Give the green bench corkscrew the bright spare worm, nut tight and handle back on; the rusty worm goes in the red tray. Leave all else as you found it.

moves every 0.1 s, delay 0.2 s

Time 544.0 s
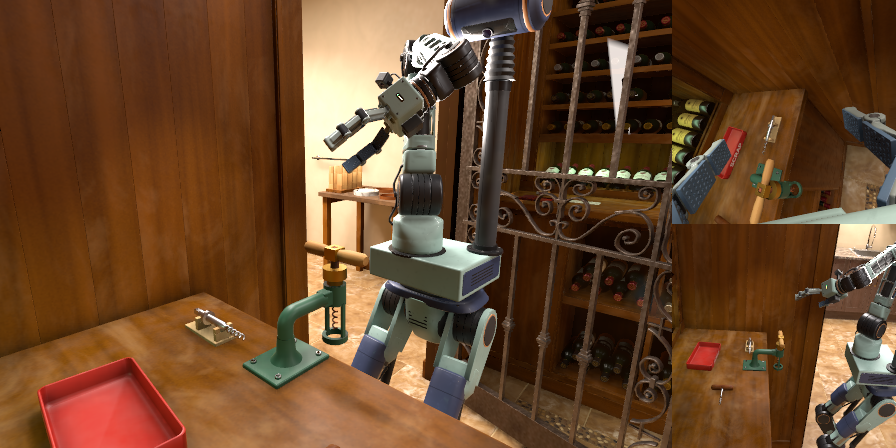C513 R500511441420561498523534591138e556451529

hold
B500501500
B502505500
B504511500
B505517500
B506521500
B508525500
B510529500
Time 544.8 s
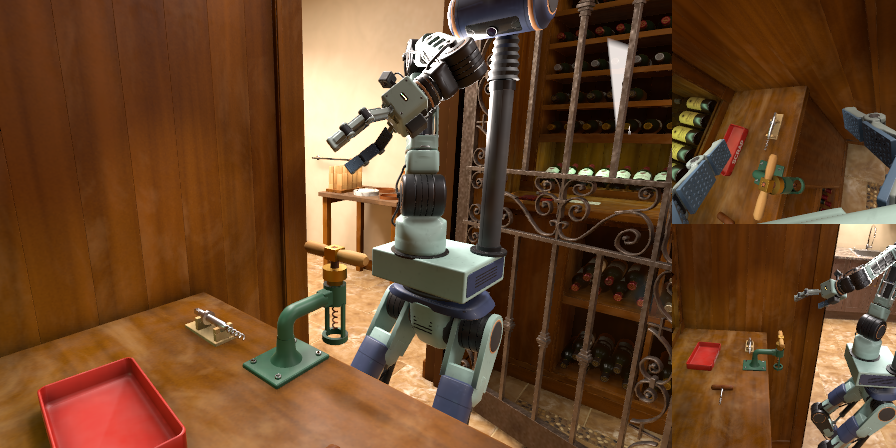C513 R503511436421561498523534591138e560451523

B511532500
B511534500
B512536500
B512536500
B512536500
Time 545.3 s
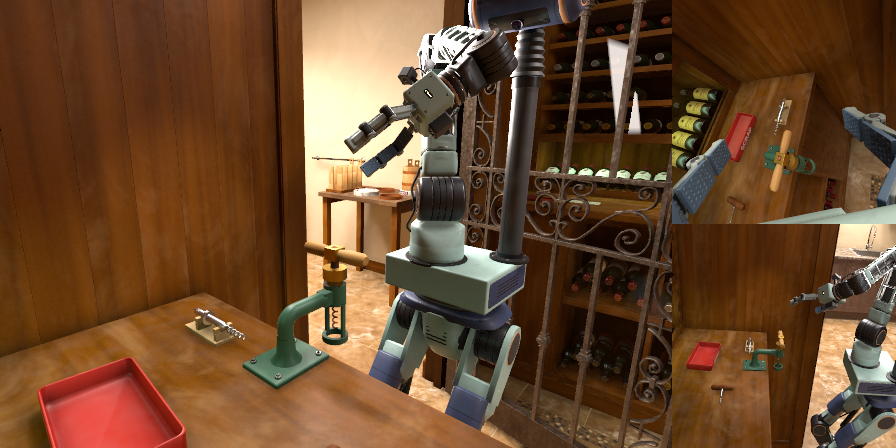C513 R511511418420561498523534591138e568451506

B511536500
B511535500
B511533500
B510529500
B508524500
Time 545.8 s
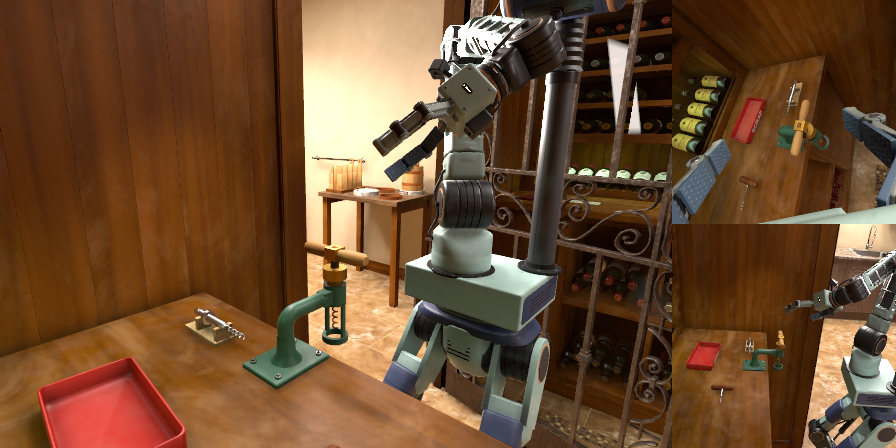C513 R520511400420561498523534591138e576451488

B506520500
B505516500
B504511500
B502505500
hold
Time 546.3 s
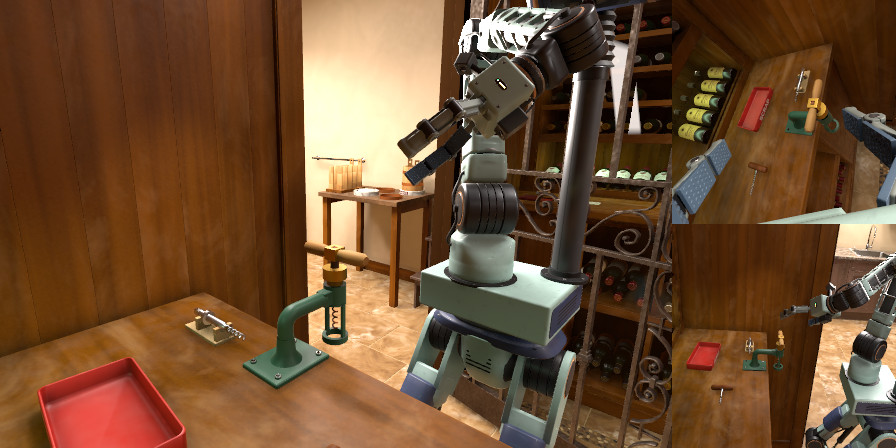C513 R525511390420561498523534591138e581451478

hold
hold
hold
R497502501494507498495
R494504503487515495488
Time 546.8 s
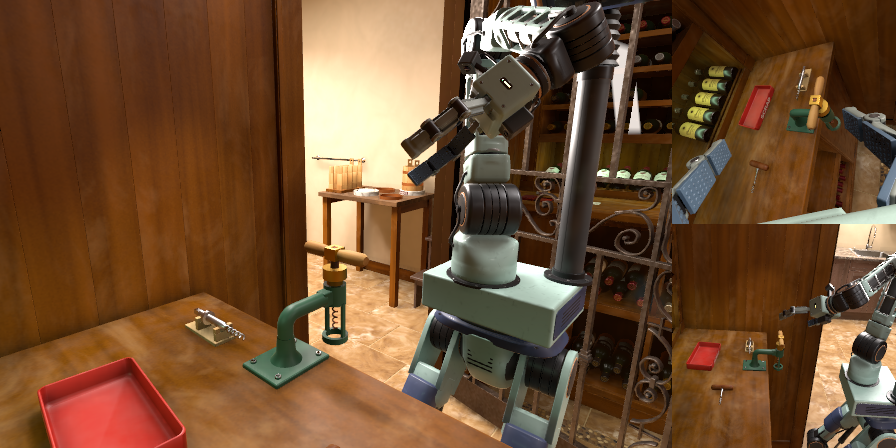C513 R525511390421561498524535590138e581451478

R492506504481522493500
R490507505478526492487
R489508505476529492500
R489508505476530493490
R490508505478530493500
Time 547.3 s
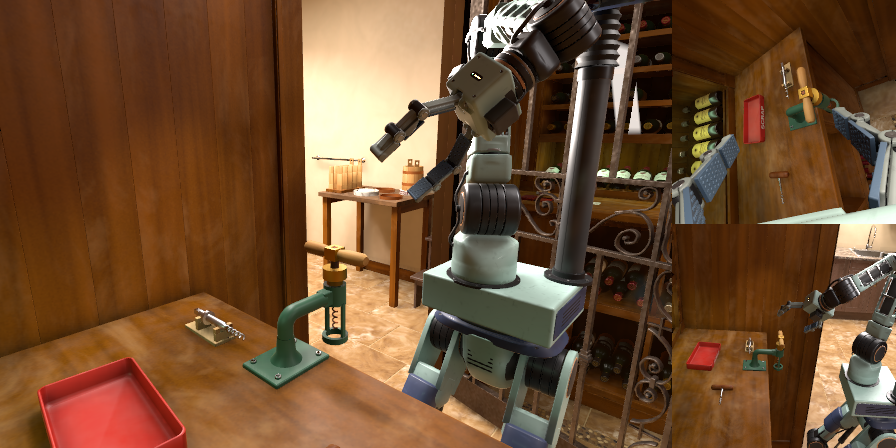C513 R520514392429571506561556557118e583449474

R490507505478531493490
R489507505479532494500
R489508505480533494490
R490508505481533494500
R490508505481533495490
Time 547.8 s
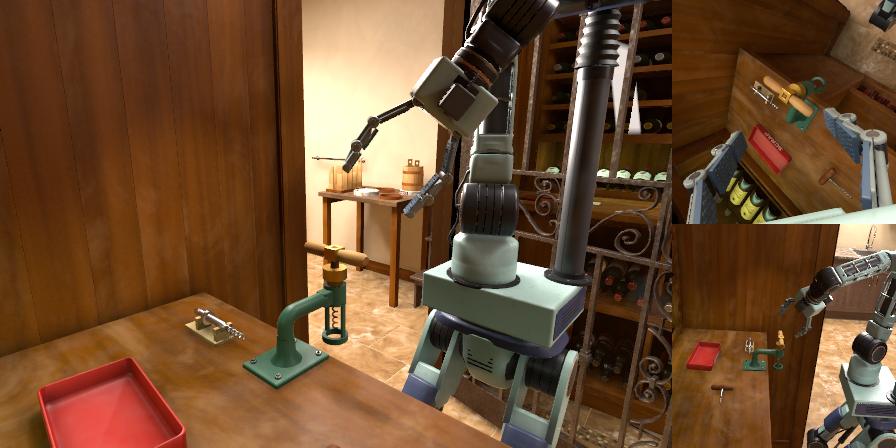C513 R514519395447583514581555481095e584448468

R490508505482533495500
R489508505483534494490
R490508504484534494500
R490507505485535495490
R490507505486536495500
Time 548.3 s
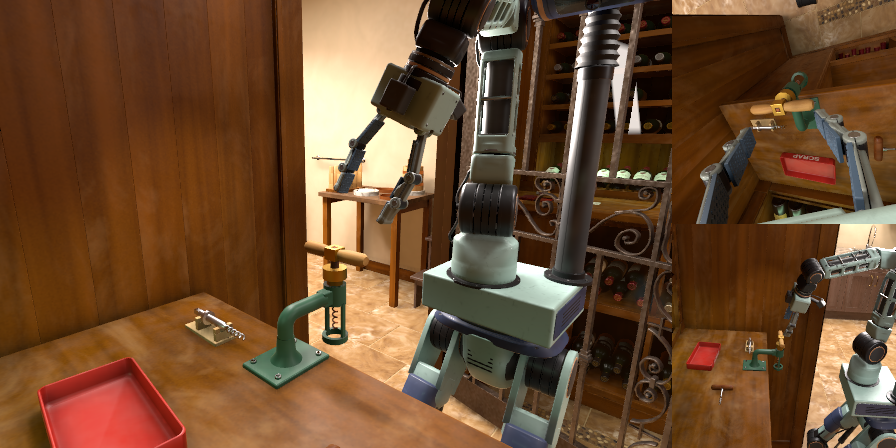C513 R509523398463592514557535426080e583447461

R489508505486536494490e490499490
R489508505488536494500e488499492
R490508505489536494491e488499491
R490508504489536494500e490500490
R490508504490537493491
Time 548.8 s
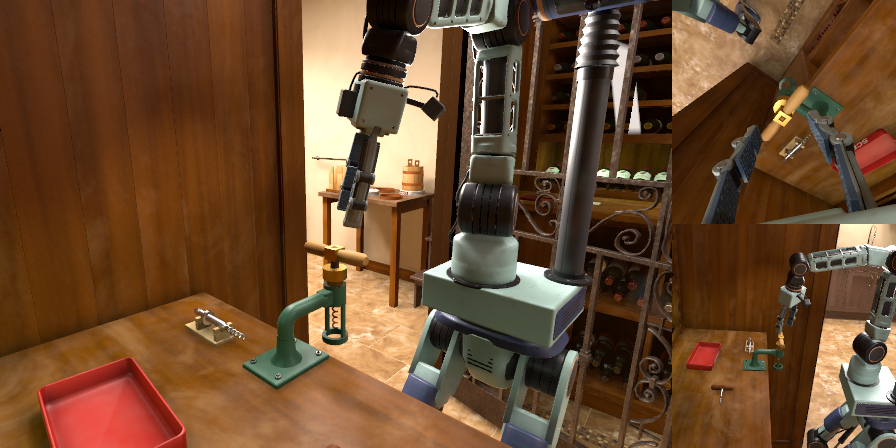C513 R504527400482598510497510401058e578446456

R489507505491537493500
R490507504493534493495
R493505503495526495500
R495503503496518496500
R498502502498510498500
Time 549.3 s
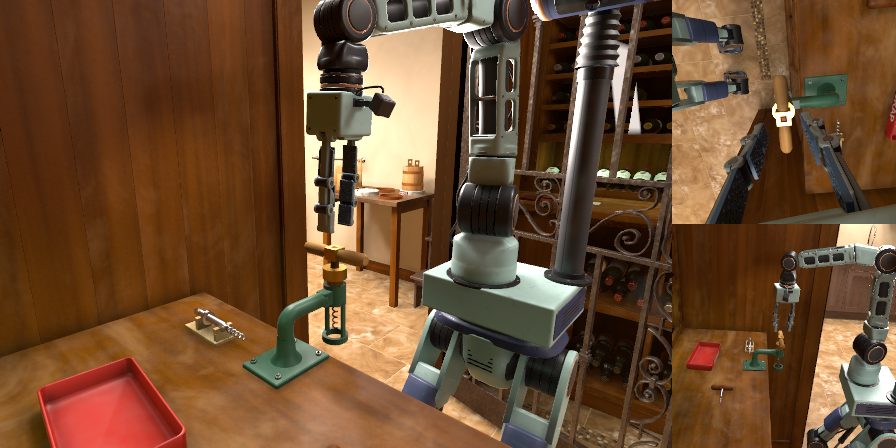C513 R499530402498600502439500421046e573446449

hold
hold
hold
R501510500
R502519500
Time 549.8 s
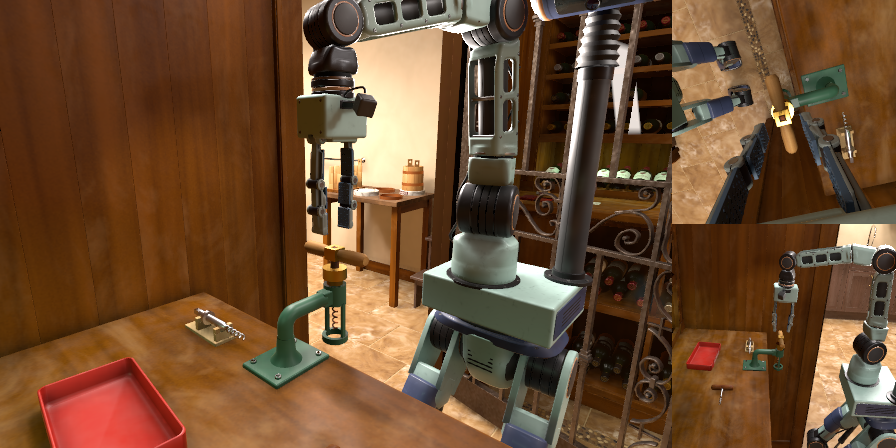C513 R498531403500600500432500427046e572447448

R502522500
R501519500
R500515500
R500510500
R500505500
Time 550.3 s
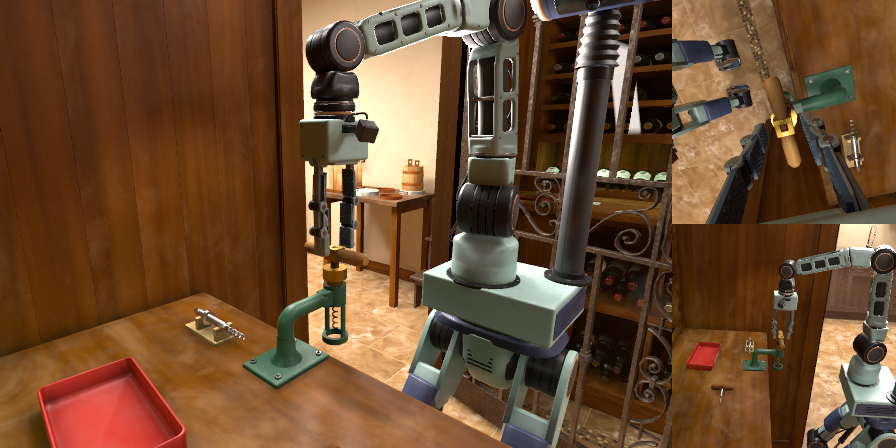C513 R499541403500600500432500427046e571447447

hold
R500500500
R500500500500500500460
R500500500500500500460
R500500500500500500460
R500500500500500500460
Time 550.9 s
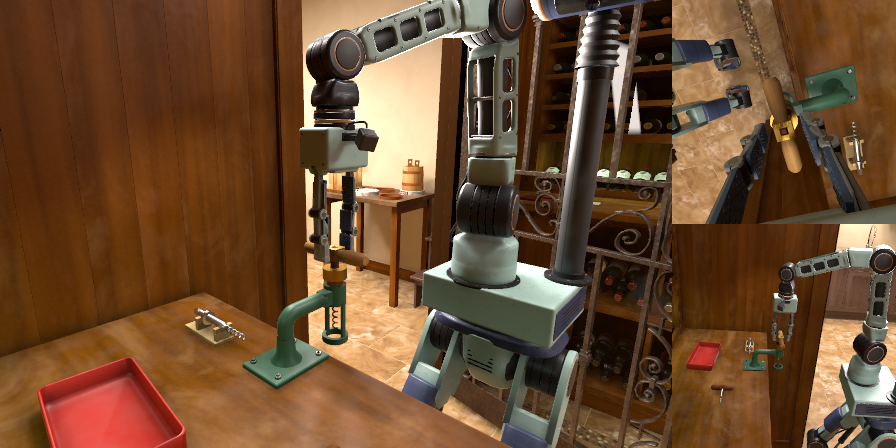C513 R499542403500600500432500427039e571447447

hold
hold
hold
hold
R500491500
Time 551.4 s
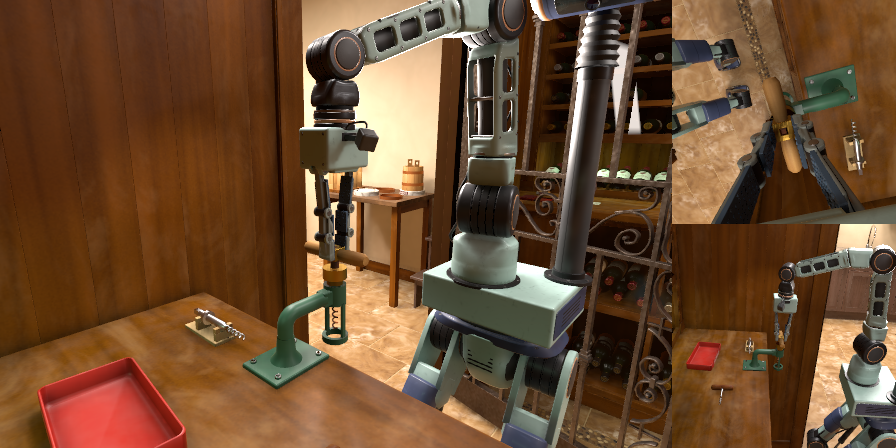C513 R499542403500600500432500427023e571447447

R500481500
R500472499
R500472497499502501500
R500479486500508500500
R499495475500514499500
R499508468500517500500
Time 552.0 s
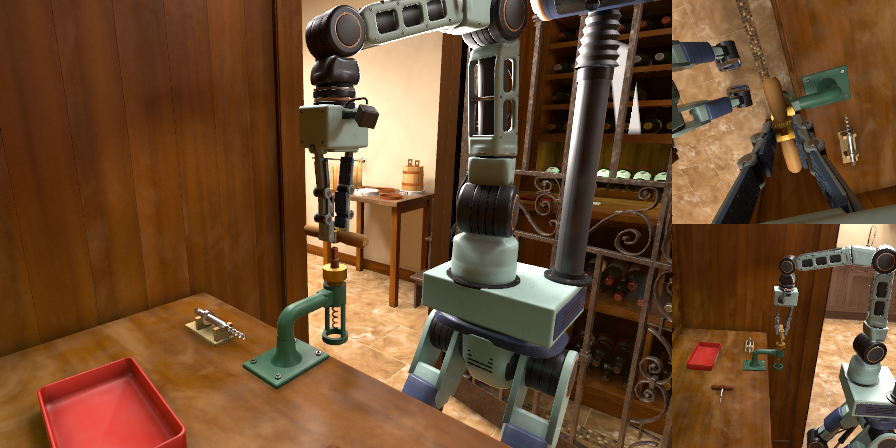C513 R499532402499600500430499428023e572447448

R499512467500518500500
R499512468499518500500
R499514470499518500500
R499516473499518500500
R499518475500518500500
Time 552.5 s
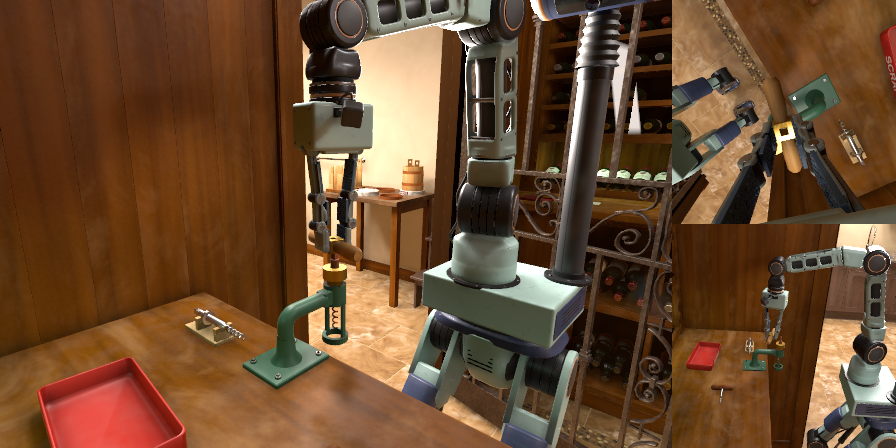C513 R498536385500600500411500454023e566448436

R499521477500518500500
R499524478499518501500
R499526480499518501500
R500527482499518500500
R499528483499518500500
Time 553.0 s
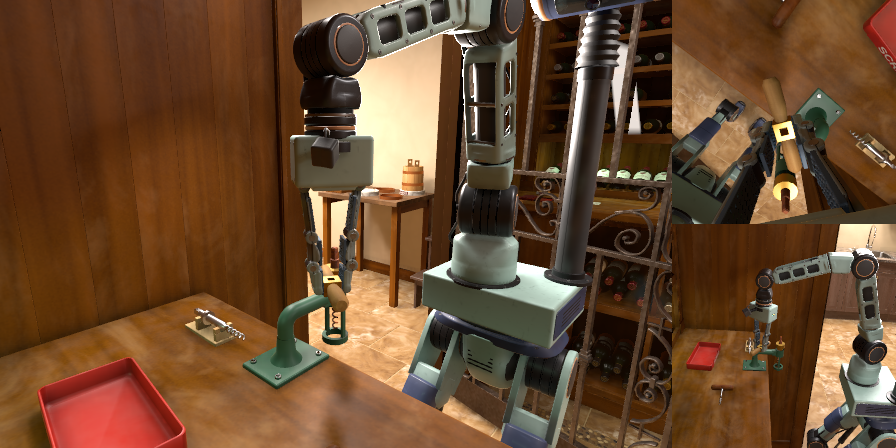C513 R497548372500600500401500487023e561452425

R499528484500517500500
R500526485500516500500e497509477
R499524487500514500500
R500524489499512500500
R499525491499509500500
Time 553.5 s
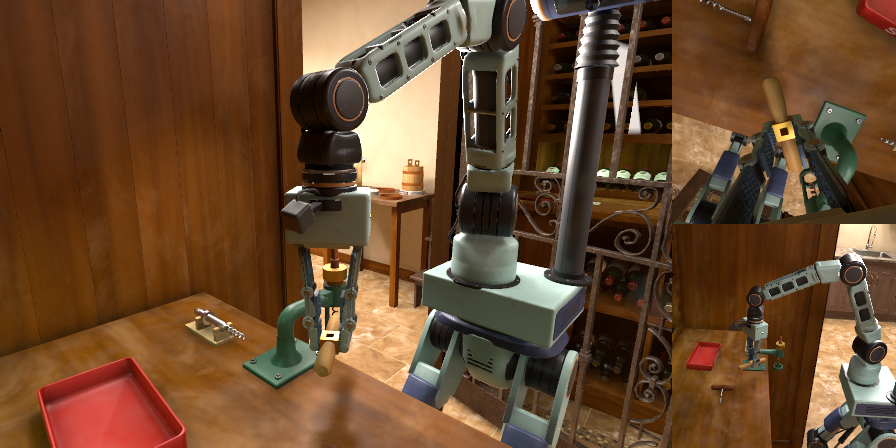C513 R497562363500600501402500519023e558457413

R500524495500505500500
R500520498500502500500
R500515500
R500510500
hold
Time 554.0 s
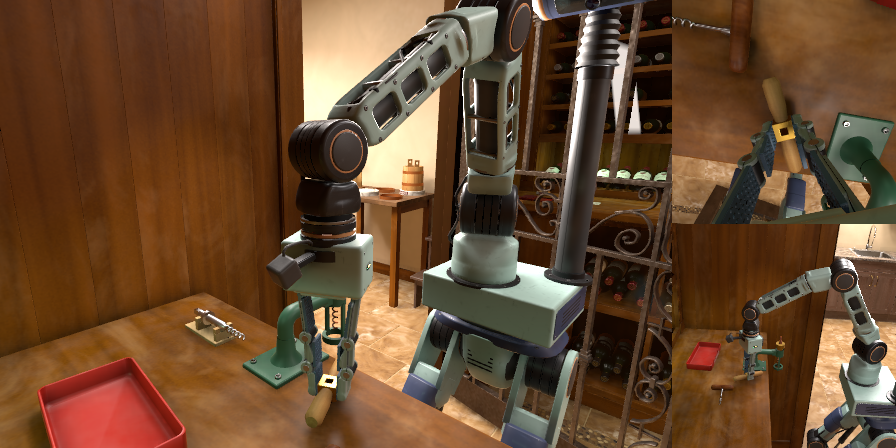C513 R497575360500600500405500531023e556460407

R501501500
hold
hold
R500501500500500500522
R500500500
hold
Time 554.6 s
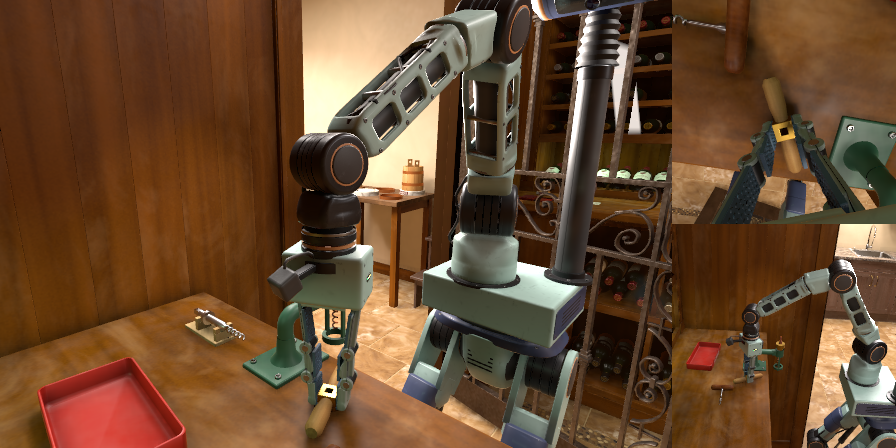C513 R497577360500600500405500530025e556461407

hold
hold
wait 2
R500487500
R500473502
R501461509500501500500
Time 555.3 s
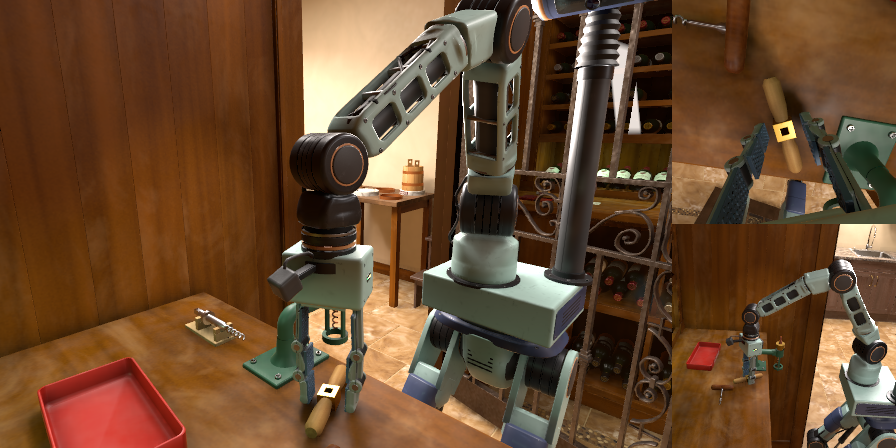C513 R497576360500600500405500530046e556460408

R501456516
R501454522500502500500
R501456526500502500500
R501458530500502500500
R501461534500502500504
